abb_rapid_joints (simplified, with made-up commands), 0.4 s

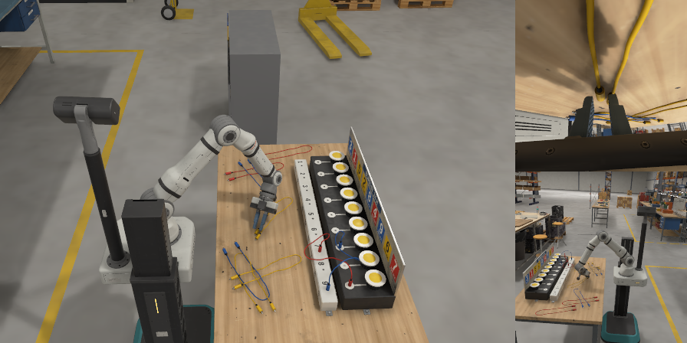R joints 66 43 108 -30 69 -20, 124 -403 27, -64 29 -71, -42 -91 0, 19. Torso joints 550. Base. Camera -1344 -327 1480, 79 -4 -62, -4 -100 1
MoveAbsJ [66.2,42.5,108.1,-30.1,69.0,-20.2], v10, fine, tool0;
g_MoveTo 18.6;
Set_torso [549.8];
Set_base [0.0,0.0,0.0];

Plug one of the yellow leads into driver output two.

MoveAbsJ [65.9,42.7,109.1,-30.1,68.1,-19.5], v30, fine, tool0;
g_MoveTo 18.1;
